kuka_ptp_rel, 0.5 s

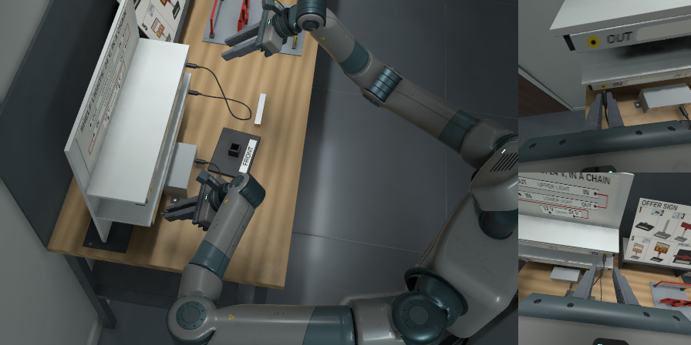R joints 68 16 -26 90 -137 93 8, 827 -118 1169, 67 36 -65, 48 -88 0, 38. L joints 83 41 -93 116 36 -97 -78, 701 270 970, 64 35 -68, 48 -88 0, 11. Torso joints 705. Base. Camera 149 732 2371, 28 -43 -86, -79 -61 5

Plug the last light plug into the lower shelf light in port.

R: PTP_REL {A1 0.01, A2 -0.02, A3 -0.01, A4 -0.09, A5 -0.01, A6 -0.04, A7 -0.04}
L: PTP_REL {A1 0.18, A2 0.18, A3 0.08, A4 -2.58, A5 0.01, A6 2.15, A7 -1.92}
L: GRIP(0.2)
